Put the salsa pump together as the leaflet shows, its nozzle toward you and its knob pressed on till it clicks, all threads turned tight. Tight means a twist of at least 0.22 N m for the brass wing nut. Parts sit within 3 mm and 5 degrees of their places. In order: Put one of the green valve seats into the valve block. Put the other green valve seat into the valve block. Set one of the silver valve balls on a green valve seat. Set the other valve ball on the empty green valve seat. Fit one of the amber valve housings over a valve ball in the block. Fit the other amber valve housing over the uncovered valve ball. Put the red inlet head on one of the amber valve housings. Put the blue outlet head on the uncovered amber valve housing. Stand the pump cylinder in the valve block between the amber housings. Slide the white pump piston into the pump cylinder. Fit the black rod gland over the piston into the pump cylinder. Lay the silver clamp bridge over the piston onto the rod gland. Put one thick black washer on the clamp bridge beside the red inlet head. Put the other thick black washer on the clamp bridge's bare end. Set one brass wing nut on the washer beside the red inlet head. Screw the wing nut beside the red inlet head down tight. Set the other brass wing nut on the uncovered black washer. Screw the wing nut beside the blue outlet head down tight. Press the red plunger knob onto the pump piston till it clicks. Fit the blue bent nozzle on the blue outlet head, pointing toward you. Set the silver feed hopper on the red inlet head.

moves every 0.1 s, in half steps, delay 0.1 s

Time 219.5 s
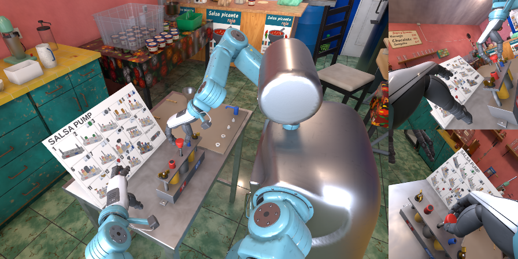C539 R482635400500600500403500523023t516529624i521566625m503567625e531575462 L449637354509577564540556427096t515512623i521394624m504394625e492620246

R500508500
R500508500
R500510500
hold
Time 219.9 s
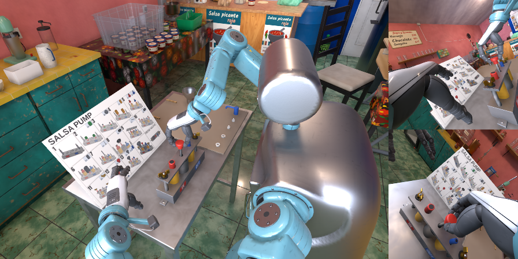C539 R482637400500600500403500523023t516529624i521566625m503567625e531576462 L449637354509577564540556427096t515512623i521394624m504394625e492620246

R500500500
hold
Rt502530488i499478492m501490496
hold
hold
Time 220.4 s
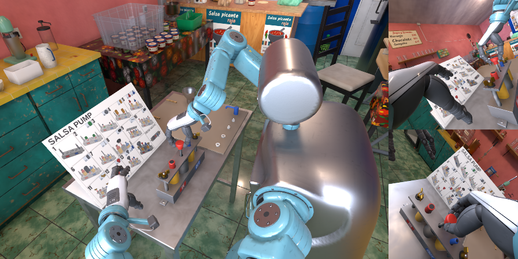C539 R482637400500600500403500523023t515529624i522566625m504567625e531576462 L449637354509577564540556427096t515512623i521394624m504394625e492620246

hold
hold
R500506500
R500510500
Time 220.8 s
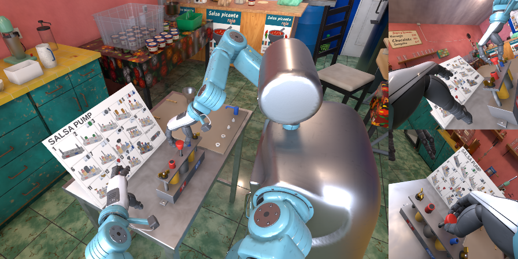C539 R482637400500600500403500523023t514529624i523566625m504567625e531576462 L449637354509577564540556427096t515512623i521394624m504394625e492620246

R500516500
R500522500
R502526501
R502530501t505532486
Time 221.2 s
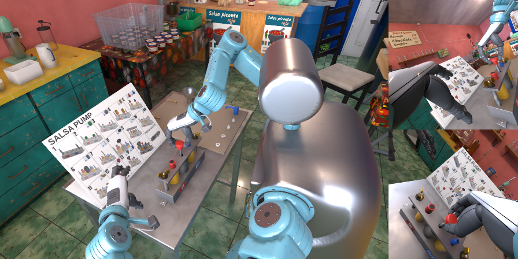C539 R482638399499600500403499523023t514529624i523565625m504567624e530577462 L449637354509577564540556427096t515512623i521394624m504394625e492620246

R501532503t505534485i497478491m501489496
R501534503m501488496
R501534503i498477491
R502534504t506535485
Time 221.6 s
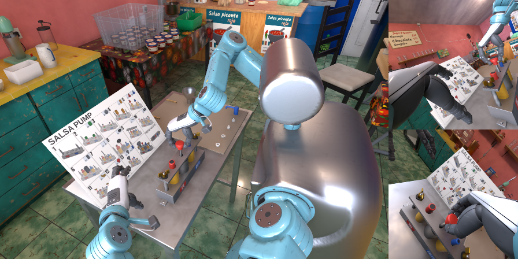C539 R482638399498600500403498523023t513528623i520565625m504567624e530577462 L449637354509577564540556427096t515512623i521394624m504394625e492620246

R501528503t506534485i500477491m500487496
R501514503t504526489i499486495m500490497
Rt503524490i499488496
Rt502522491i499490497
